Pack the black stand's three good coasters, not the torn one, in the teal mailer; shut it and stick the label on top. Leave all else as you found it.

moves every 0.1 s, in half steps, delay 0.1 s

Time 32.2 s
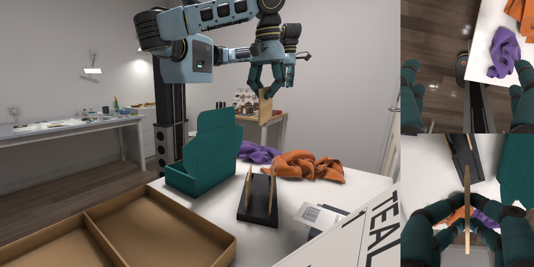C515 R543506388508599507424502565000t519493630i519508631m481508631r481492631e464465398 L597503478500600500448500415112t519566631i519434631m481434631r481566631e591459554

R387416533526570497500
R384440539528568499500
R382460545530568501500
R385484551532568500500
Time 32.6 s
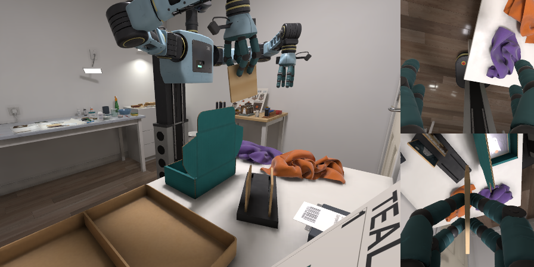C515 R526491392516597516454494589000t519493630i519508631m481508631r481492631e446462400 L597503478500600500448500415112t519566631i519434631m481434631r481566631e591459554

R390504556534568502500
R396530560535566504500e379488572
R404552563537564506500
R416576564537564506500
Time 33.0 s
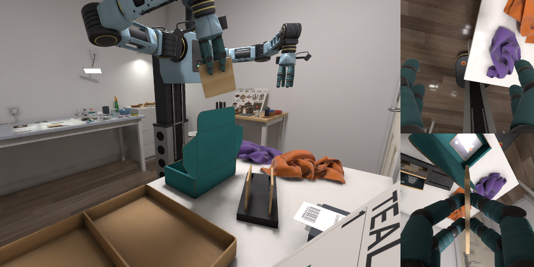C515 R508491400524594524490478597000t519493630i519508631m481508631r481492631e424459410 L597503478500600500448500415112t519566631i519434631m481434631r481566631e591459554

R429598564539564508500
R446618562539562510500
R464634560539558510500e463488546
R484644556535554510500e488494517
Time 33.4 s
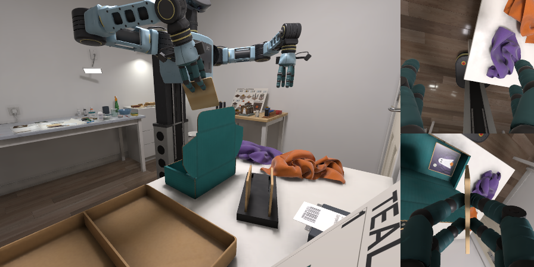C515 R496506410531589534524458588000t519493630i519508631m481508631r481492631e409457423 L597503479500600500448500415112t519566631i519434631m481434631r481566631e591459554

R498644551533548510500e507502491
R504626540525540509500
R505600532519530508500
R504562520511520505500
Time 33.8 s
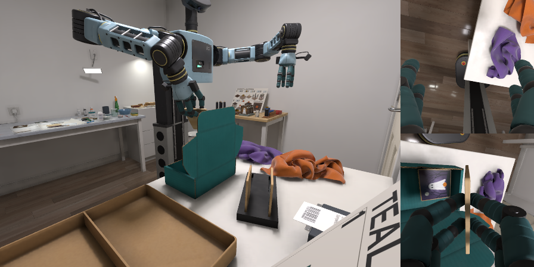C515 R495528418536583541549445568000t519493630i519508631m481508631r481492631e409456424 L597503478500600500448500415112t519566631i519434631m481434631r481566631e591459554

hold
hold
hold
hold
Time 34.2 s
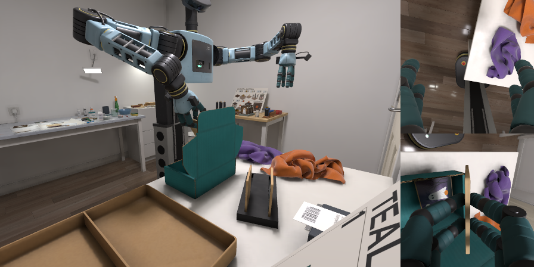C515 R496536420538582542556443561000t519493630i519508631m481508631r481492631e411457422 L597503478500600500448500415112t519566631i519434631m481434631r481566631e591459554

hold
R512508497
R523522491
R542540481
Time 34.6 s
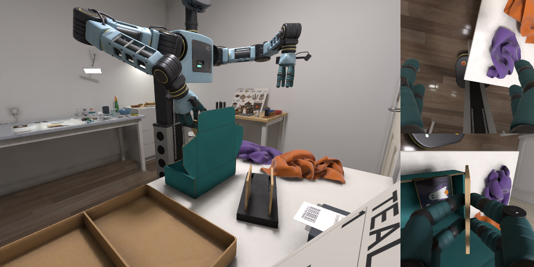C515 R497537420538582542556443561000t519493630i519508631m481508631r481492631e411457422 L597503478500600500448500415112t519566631i519434631m481434631r481566631e591459554

R551560474500500498500
R544582479
R529598487
R511600495
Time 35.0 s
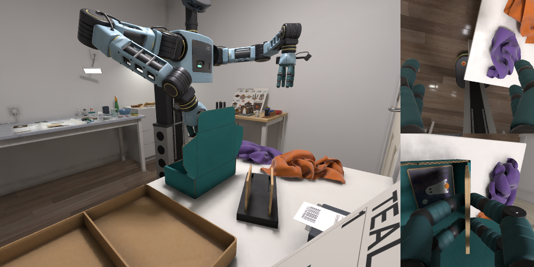C515 R504547416538582543555442560000t519493630i519508631m481508631r481492631e419461413 L597504478500600500448500415112t519566631i519434631m481434631r481566631e591459554

R502590500
R498568502t500510495i500482491m500482490
R496546502t500508497i500486494m500486493r500514493
R498524502t500503499i500495498m500495498r500505498
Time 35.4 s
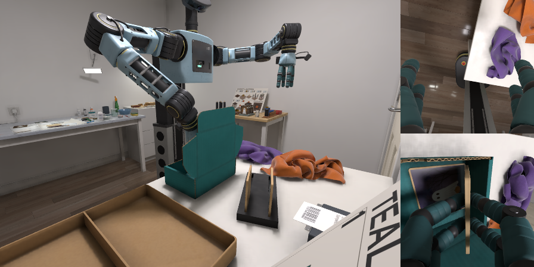C515 R505561416539581543555442560000t519492630i519508631m481508631r481492631e428465408 L597503478500600500448500415112t519566631i519434631m481434631r481566631e591459554

R498510504t500499500i500501500m500501500r500499500
R500502504t500498500i500503500m500503500r500497500
R501498506t500500499i500500499m500500499r500500499
R503496506t500498500i500501500m500501500r500499500
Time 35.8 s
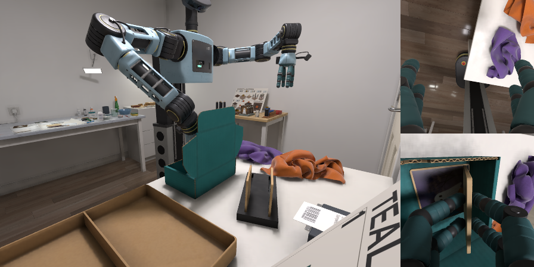C515 R505564416539582542555442560004t519490631i519511631m481510631r481490631e429466407 L597503478500600500448500415112t519566631i519434631m481434631r481566631e591459554

Rt500494500i500505500m500505500r500494500
R496504498t500492500i500506500m500507500r500493500
R489512493t500495500m500506500
R482524484m500503500r500497500
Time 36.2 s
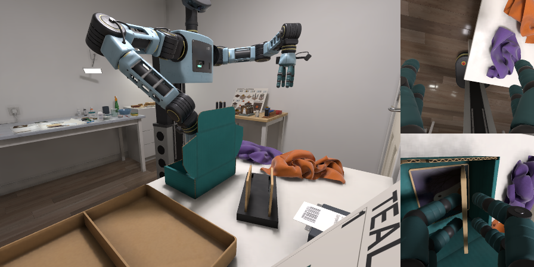C515 R505564416539582542555443560014t519485631i519515631m481515631r481485631e429466407 L597503478500600500448500415112t519566631i519434631m481434631r481566631e591459554

R477534478
R475540475
R473542475
R471538473
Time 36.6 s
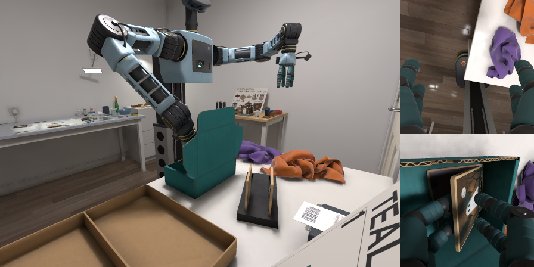C515 R502569412539582543555442560017t519484631i519516631m481516631r481483631e431468406 L597503478500600500448500415112t519566631i519434631m481434631r481566631e591459554

R469534471
R473522473
R477512478
R484504486
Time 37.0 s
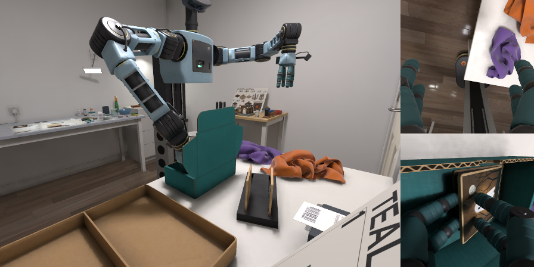C515 R497575407539582543555442560017t519484631i519516631m481516631r481483631e433469405 L597503478500600500448500415112t519566631i519434631m481434631r481566631e591459554

hold
hold
hold
hold
R498474502
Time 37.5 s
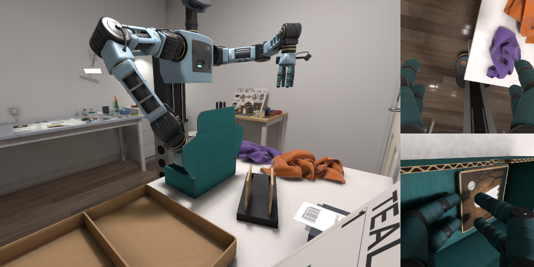C515 R496575406539582542555442560017t519484631i519516631m481516631r481483631e433470405 L597503478500600500448500415112t519566631i519434631m481434631r481566631e591459554

R498448504t500499500i500501500m500501500r500499500
R493410509
R484384518t500496500i500504500m500504500r500496500e424452543
R469364528498496498500i500504500m500504500e407448565
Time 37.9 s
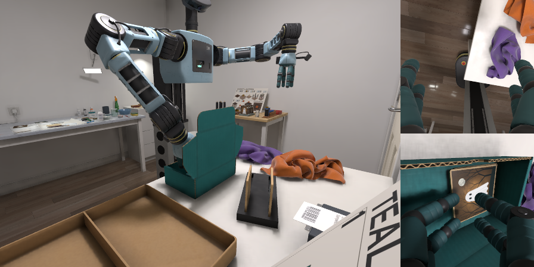C515 R495566406539582542555443561018t519483631i519517631m481517631r481483631e429466407 L597504478500600500448500415112t519566631i519434631m481434631r481566631e591459554

R455356531494490497500
R454348519487478495500
R462342498479466492500
R477340476471452491500e458478553
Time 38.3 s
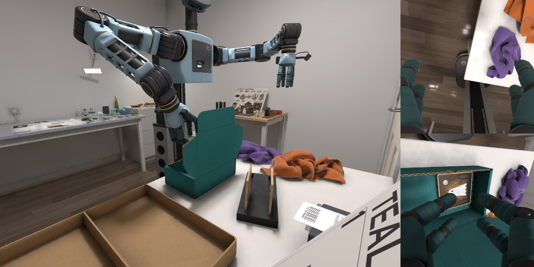C515 R489543409538584540550445567025t519480631i519521631m481521631r481480631e413457419 L597503479500600500448500415112t519566631i519434631m481434631r481566631e591459554

R494342460467444492500e477494529
R518354446463438492500e503506494
R537372438463434492500e530518460
R561396431463432492500
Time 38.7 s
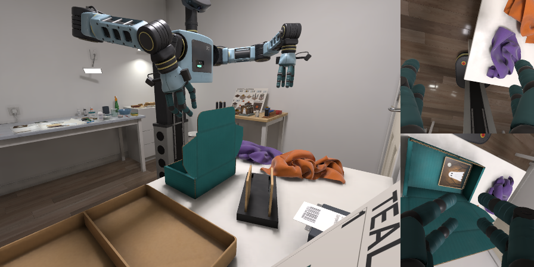C515 R488518402531589533524459588025t519480631i519521631m481521631r481479631e408454426 L597503479500600500448500415112t519566631i519434631m481434631r481566631e591459554

R578420427465430492500
R596448423465430494500
R606472422465430496500
R616498423468428498500
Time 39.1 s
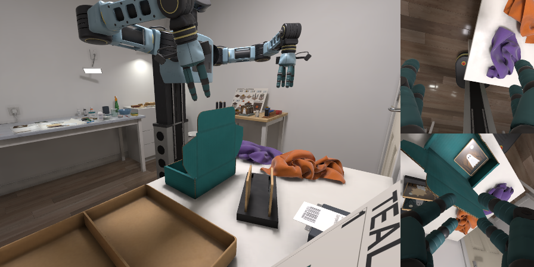C515 R501506389523594526486477596025t519480631i519521631m481521631r481479631e419458414 L597503478500600500448500415112t519566631i519434631m481434631r481566631e591459554

R620520424468428500500
R623544426470428501500
R621564430470428503500
R616584435470426505500
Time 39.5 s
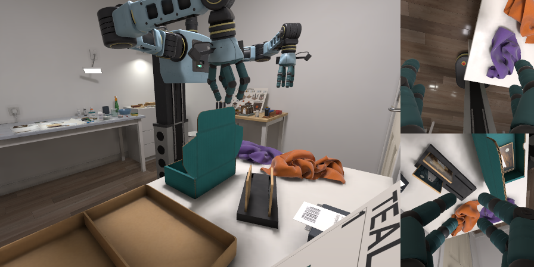C515 R519510376514597518449492586025t519480631i519521631m481521631r481479631e440463402 L597503478500600500448500415112t519566631i519434631m481434631r481566631e591459554

R608602440472426505500
R595620447475424507500
R582632457475426509500
R561622467479436508500
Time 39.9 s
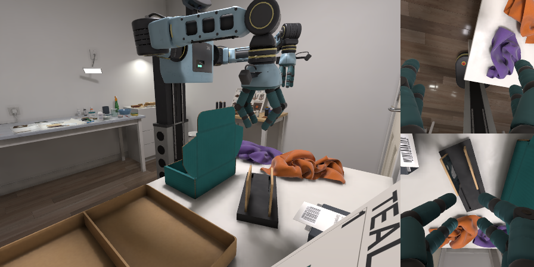C515 R536527365505599509419499558025t519480631i519521631m481521631r481479631e464470399 L597503478500600500448500415112t519566631i519434631m481434631r481566631e591459554

R542602479483450506500
R523564489486468504500
R510534497
R502512502
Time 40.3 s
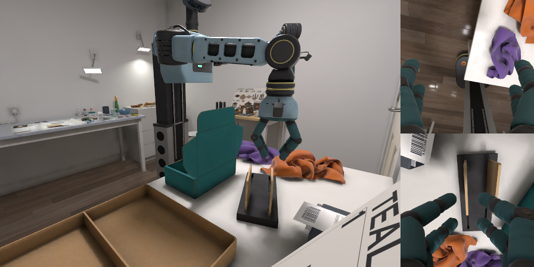C515 R543542361500600501406499535025t519480631i519521631m481521631r481479631e478475402 L597504478500600500448500415112t519566631i519434631m481434631r481566631e591459554

hold
hold
hold
R500512504
R498530504i500499500m500499500r500501500
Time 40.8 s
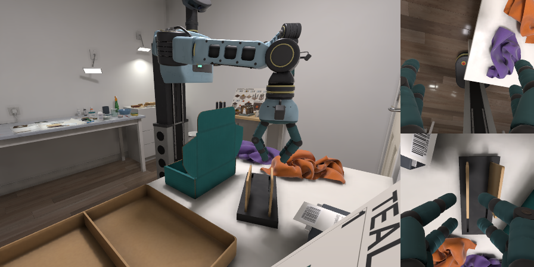C515 R543543361500600500406500534025t519480631i519521631m481521631r481479631e479476402 L597503478500600500448500415112t519566631i519434631m481434631r481566631e591459554

R498552504t500503499i500493498m500493498r500507498
R498570504500500500500t500503500i500497500m500497500r500503500
R498576504t500503499i500494498m500494498r500506498
R498572504t500501501i500500501m500500501r500500501
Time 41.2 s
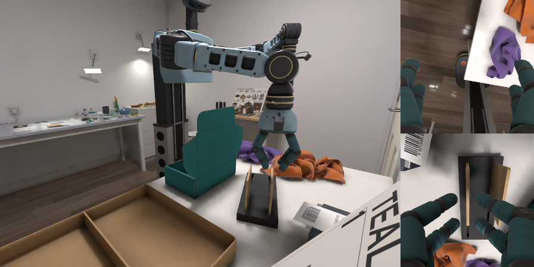C515 R543550361500600500406500534020t519481630i519517630m481517630r481483630e481479403 L597503478500600500448500415112t519566631i519434631m481434631r481566631e591459554

R498554504t500502500i500496499m500496499r500504499
R498536504t500500501i500501501m500501501r500499501
R498520504t500503499i500494498m500494498r500506498
Rt500500501i500502501m500502501r500498501
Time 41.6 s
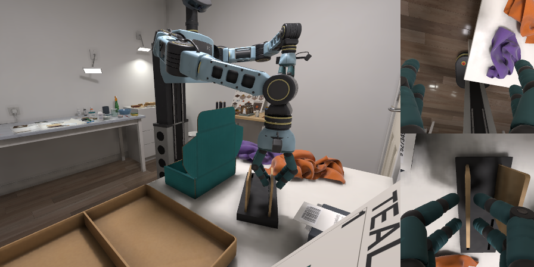C515 R543560361500600500406500534016t519483631i519515630m481515630r481485630e484483406 L597503478500600500448500415112t519566631i519434631m481434631r481566631e591459554

hold
Rt500503500i500498501m500498501r500502501
Rt500505500
Rt500505500
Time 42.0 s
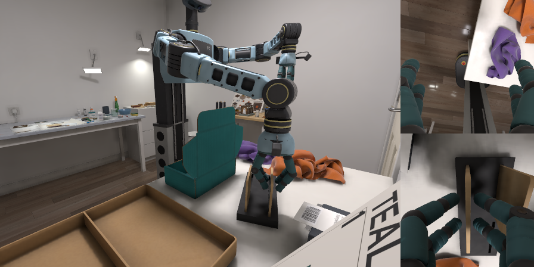C515 R543562361500600500406500534015t519484631i519516631m481515631r481485631e485484406 L597503478500600500448500415112t519566631i519434631m481434631r481566631e591459554

Rt500504500i500496500m500496500r500504500
Rt500505500i500496500m500496500r500504500
Rt500505500i500496500m500496500r500504500
Rt500505500i500496500m500496500r500504500
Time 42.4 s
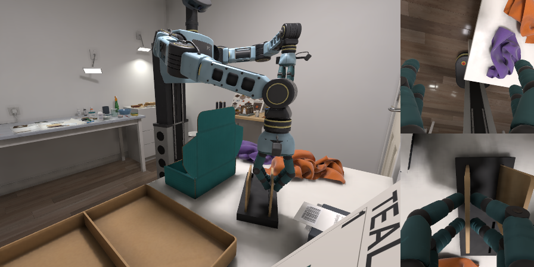C515 R543562361500600500406500534004t519490631i519510631m481510631r481490631e485484406 L597503478500600500448500415112t519566631i519434631m481434631r481566631e591459554

Rt500501500i500499500m500499500r500501500
Rt500505497i500491496m500491496r500508496
Rt500510495i500484492m500484492r500515493
Rt500513493i500480489m500481489r500518490
Rt500512494i500481490m500482490
hold
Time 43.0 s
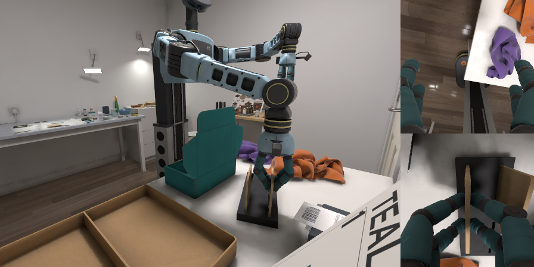C515 R544562361500600500406500534000t519493631i519508631m481508630r481492630e485484406 L597503478500600500448500415112t519566631i519434631m481434631r481566631e591459554

Rm500483491
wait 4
R496496504
hold
R496496504
hold
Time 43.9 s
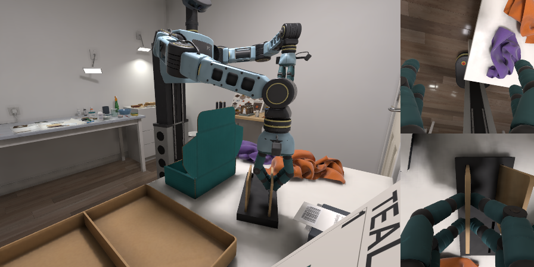C515 R543562361500600500406500533000t519493631i519508631m481508630r481493630e485484406 L597503478500600500448500415112t519566631i519434631m481434631r481566631e591459554

hold
R498488504
R498478504
R498458504
R498436504
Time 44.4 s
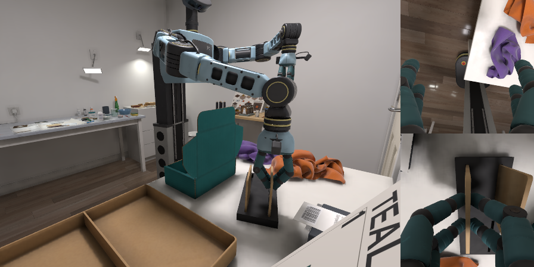C515 R543561361500600500406500534000t519493631i519508631m481508630r481493630e484483405 L597503478500600500448500415112t519566631i519434631m481434631r481566631e591459554

R498404504
R498376504
R497356506502504500500e478440480
R493348513504512498500
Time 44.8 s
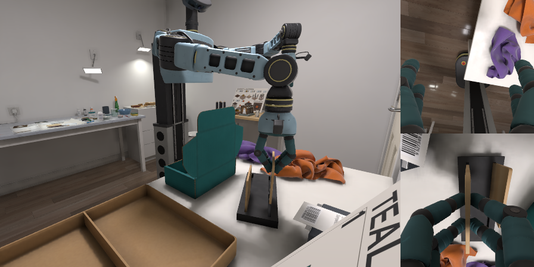C515 R543548361500600500406500533000t519493630i519508631m481508630r481493630e479478402 L597503478500600500448500415112t519566631i519434631m481434631r481566631e591459554

R483346528510528495500
R473348543513546493500
R456354555517560492500
R443362565521566492500
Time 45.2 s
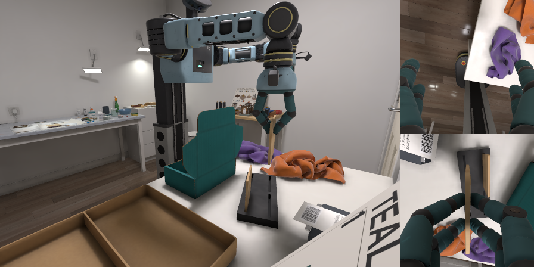C515 R542523364503600502411502545000t519493630i519508631m481508630r481493630e471469399 L597504478500600500448500415112t519566631i519434631m481434631r481566631e591459554

R427372570523568491500
R416384574525570493500
R406400577528570495500
R400414577530570497500
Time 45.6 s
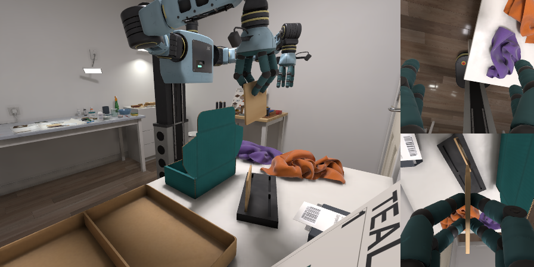C515 R531502375511599510434500575000t519493630i519508631m481508630r481493630e456463399 L597503478500600500448500415112t519566631i519434631m481434631r481566631e591459554

R396434580532568498500
R394452582532568500500
R397474584534566502500
R399494584535566504500
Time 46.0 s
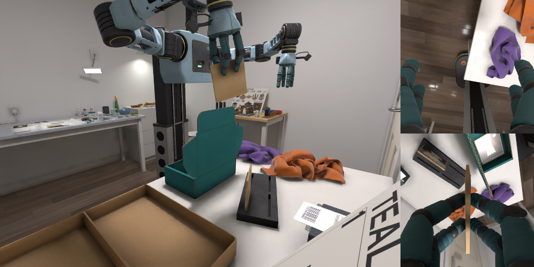C515 R515491387520596519467488594000t519493630i519508631m481508630r481493630e436461403 L597503478500600500448500415112t519566631i519434631m481434631r481566631e591459554

R408520583537566504500e389492575
R417546584537564506500
R431574582539564506500
R446600580539562508500
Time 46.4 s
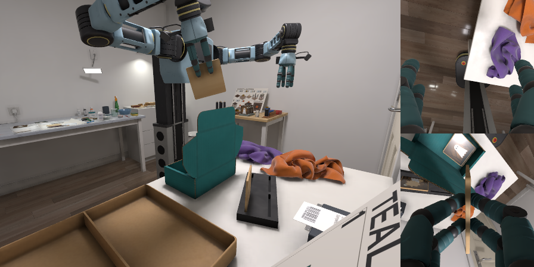C515 R500493400527592528503470595000t519493630i519508631m481508630r481493630e417459415 L597503478500600500448500415112t519566631i519434631m481434631r481566631e591459554

R464622574539560508500
R481636566537556510500e472488537
R496646559533550510500e495494509
R506646552529542509500e509500487
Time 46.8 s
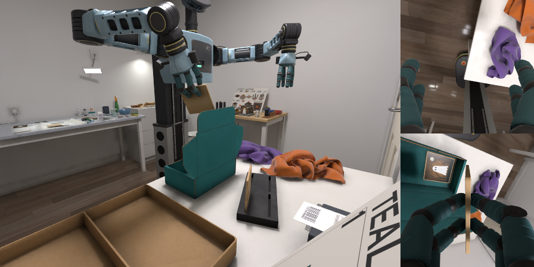C515 R493511412534587537535452581000t519493630i519508631m481508630r481493630e407456427 L597503479500600500448500415112t519566631i519434631m481434631r481566631e591459554

R511626543523534508500
R510598533517526506500
R504562522
R501532512504510502500
